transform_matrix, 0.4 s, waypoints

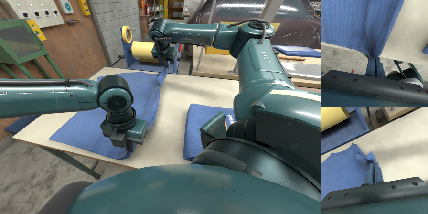R 541 -445 986, 26 -46 -85, -88 -48 -1, 3. L 276 -68 905, -5 8 -100, -77 -64 -1, 3. Base. Head -38 45. Camera 94 -50 1249, 56 -43 -71, -61 -79 0
right matrix: 0.400 -0.880 0.257 0.541 -0.751 -0.475 -0.458 -0.445 0.525 -0.010 -0.851 0.986; gripper: 0.003
left matrix: 0.634 -0.771 -0.055 0.276 -0.767 -0.637 0.077 -0.068 -0.094 -0.006 -0.996 0.905; gripper: 0.003
base: 0.000 0.000 0.000
head: -0.662 0.784

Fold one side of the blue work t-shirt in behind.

right matrix: 0.274 -0.945 0.180 0.496 -0.803 -0.328 -0.497 -0.482 0.528 -0.008 -0.849 0.966; gripper: 0.006
left matrix: 0.634 -0.771 -0.056 0.254 -0.767 -0.637 0.075 -0.086 -0.093 -0.005 -0.996 0.896; gripper: 0.005
